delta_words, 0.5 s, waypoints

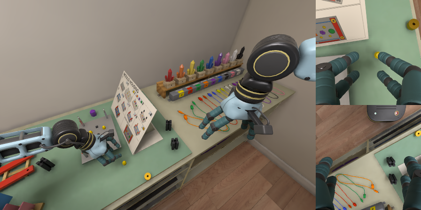R 204 310 221, 0 100 0, -100 0 1, 112, tips 19 -66 131, 19 66 131, -19 66 131, -19 -66 131. L -188 520 256, 42 89 16, 36 0 -93, 29, tips 19 23 131, 19 -23 131, -19 -24 131, -19 23 131. Base. Head 0 43. Camera 611, 0 68 73, 100 0 0

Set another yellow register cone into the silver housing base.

R right 1 down 1 away 1 tipaway 0i500500500m500500500 L right 47 down 19 near 12 tipnear 1 cw 13 tipleft 3 close 1t500500500i500500500m500500500r500500500 B500500500
